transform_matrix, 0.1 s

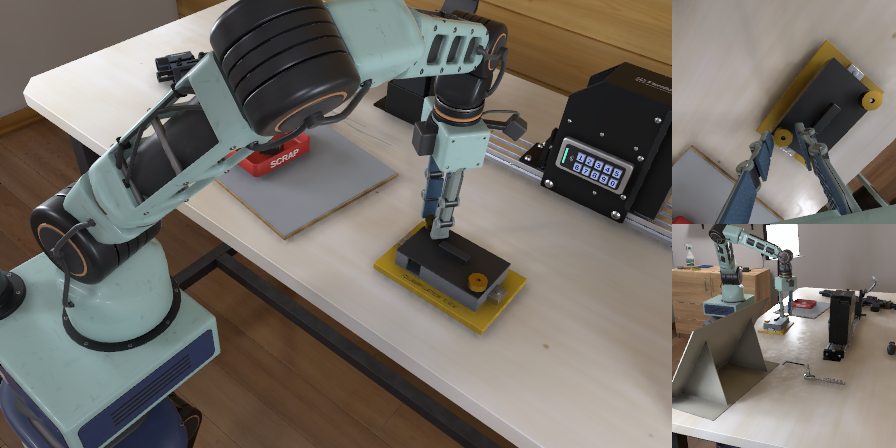R 439 -214 71, 0 1 -100, -60 -80 -1, 36. Base. Camera -205 -543 697, 57 46 -68, 65 -76 4
matrix: 0.803 -0.596 0.002 0.439 -0.596 -0.803 0.012 -0.214 -0.006 -0.011 -1.000 0.071; gripper: 0.036
base: 0.000 0.000 0.000

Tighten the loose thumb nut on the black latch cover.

matrix: 0.810 -0.586 -0.003 0.439 -0.586 -0.810 0.010 -0.213 -0.008 -0.006 -1.000 0.071; gripper: 0.000
